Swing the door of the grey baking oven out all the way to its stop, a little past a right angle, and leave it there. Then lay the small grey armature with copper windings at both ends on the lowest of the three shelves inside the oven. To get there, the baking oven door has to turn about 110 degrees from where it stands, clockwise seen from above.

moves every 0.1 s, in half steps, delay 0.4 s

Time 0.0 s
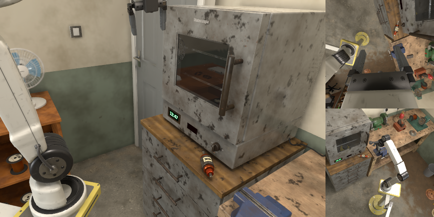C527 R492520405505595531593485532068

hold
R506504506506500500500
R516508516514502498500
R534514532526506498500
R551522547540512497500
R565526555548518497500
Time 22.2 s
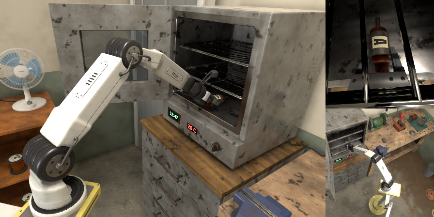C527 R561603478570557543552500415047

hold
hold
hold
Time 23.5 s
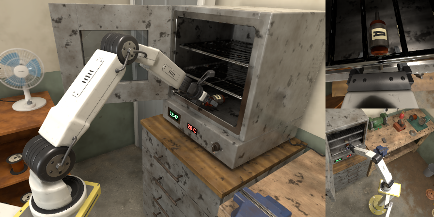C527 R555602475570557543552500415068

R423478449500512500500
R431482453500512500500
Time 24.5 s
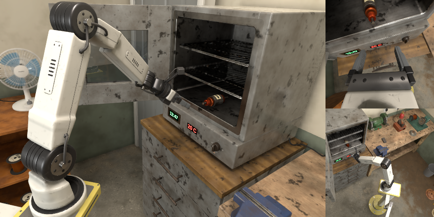C527 R525594456575557533540500408068

hold
hold
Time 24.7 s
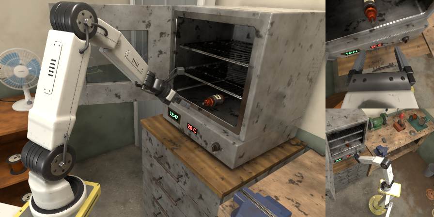C527 R525594456575557533540500408068

hold
hold
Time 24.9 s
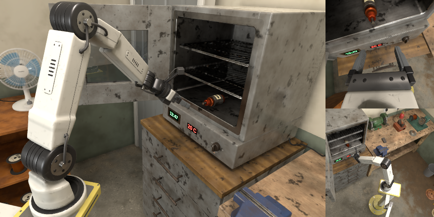C527 R525594456575557533540500408068

hold
hold
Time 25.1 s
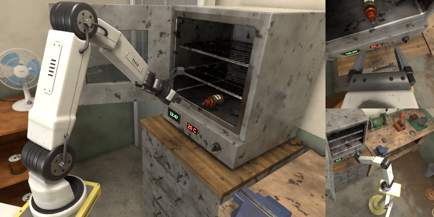C527 R525594456575557533540500408068

hold
hold
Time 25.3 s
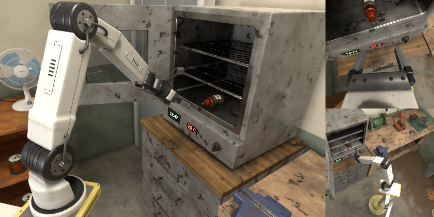C527 R525594456575557533540500408068

done
